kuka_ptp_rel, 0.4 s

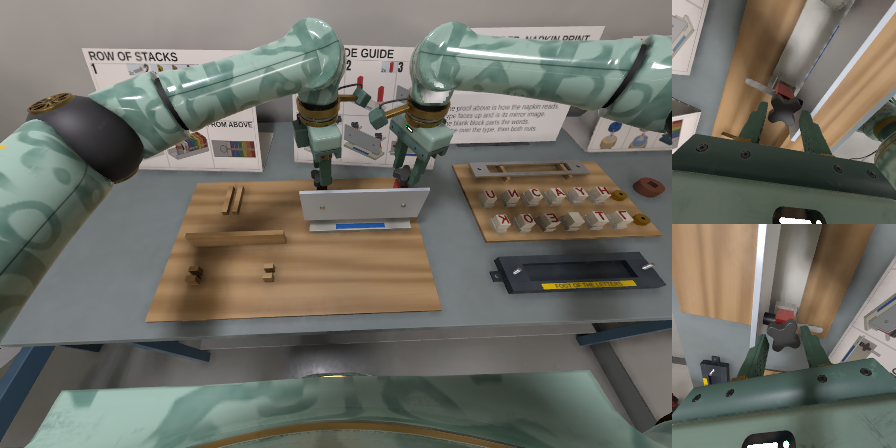R joints 101 33 -100 90 125 -100 -28, 515 -164 1018, -1 0 -100, 91 42 0, 45. L joints 90 9 -82 75 122 -118 30, 514 14 1024, -1 1 -100, -97 -26 0, 45. Torso joints 360. Base. Camera 131 -3 1385, 57 -2 -82, -3 -100 0

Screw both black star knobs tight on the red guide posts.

R: PTP_REL {A1 -4.26, A2 0.74, A3 7.57, A4 0.72, A5 -0.81, A6 -6.95, A7 -33.87}
R: GRIP(58.0)
L: PTP_REL {A1 5.65, A2 0.35, A3 -7.27, A4 0.09, A5 3.34, A6 6.97, A7 35.00}
L: GRIP(57.9)
